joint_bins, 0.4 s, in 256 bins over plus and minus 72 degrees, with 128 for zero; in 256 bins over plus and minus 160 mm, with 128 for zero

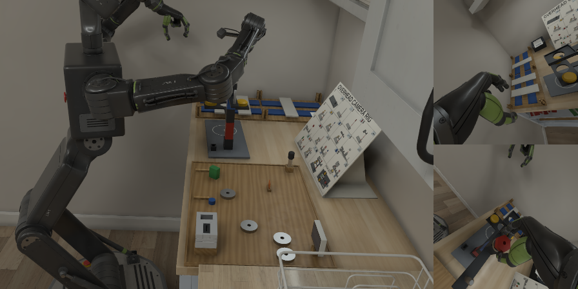R joints 100 17 -71 68 112 -85 -36, 508 7 1189, 1 -4 -100, -4 100 -4, 36, tips 15 21 125, 24 73 126, 7 71 126, -10 40 66, -21 39 60. L joints 109 86 -60 123 87 -95 39, 373 380 1246, 17 2 -99, -98 -8 -17, 60, tips 15 -10 124, 24 -84 126, 6 -85 126, -10 -40 66, -21 -39 59. Torso joints 451. Base. Camera 5 -1378 1667, 28 84 -46, 96 -28 5

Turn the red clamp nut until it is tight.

128 129 128 129 127 129 131 53 128 131 127 127 129 128 127 128 127 128 128 125 128 128 126 128 128 128 128 128 128 128 158 128 128 128 128 128 128 128 128 128 128 128 128 128 128 128 128 128 128 128
